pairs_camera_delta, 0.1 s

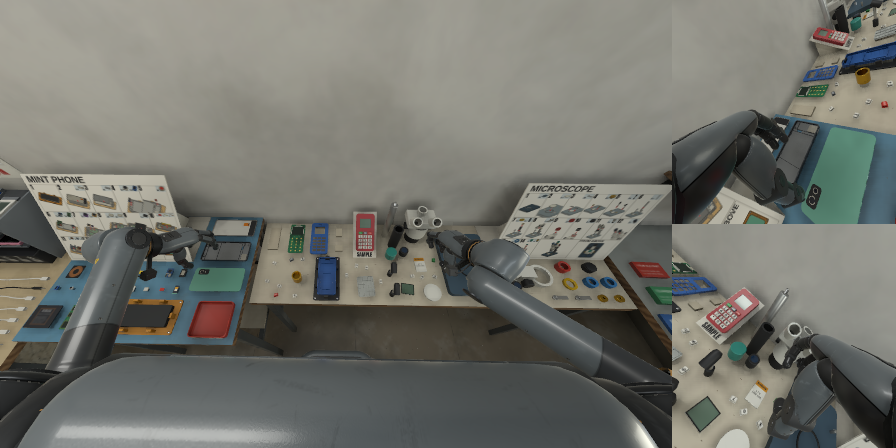R 304 95 676, -2 55 83, -14 -83 54, 27, tips 17 16 108, 27 76 109, 6 44 75, -13 40 67. L -413 94 687, 0 55 83, -58 68 -45, 66, tips 17 -5 124, 27 -88 125, 6 -88 125, -13 -41 67. Base. Camera 758, 0 -56 -83

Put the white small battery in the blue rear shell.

R: position x=+1 y=+2 z=+8 rotation rx=+0.0 ry=-10.3 rz=-14.2 grip=+1 thumb thumb_x=+0 thumb_y=+0 thumb_z=+0 index index_x=-1 index_y=+0 index_z=+0 middle middle_x=+0 middle_y=+0 middle_z=+0 ring ring_x=+0 ring_y=+0 ring_z=+0 | L: position x=+0 y=+0 z=+0 grip=+1 thumb thumb_x=+0 thumb_y=+1 thumb_z=+0 index index_x=+0 index_y=+0 index_z=+0 middle middle_x=+0 middle_y=+0 middle_z=+0 ring ring_x=+0 ring_y=+0 ring_z=+0 | base forward=+0 left=+0 turn_left=+0.0
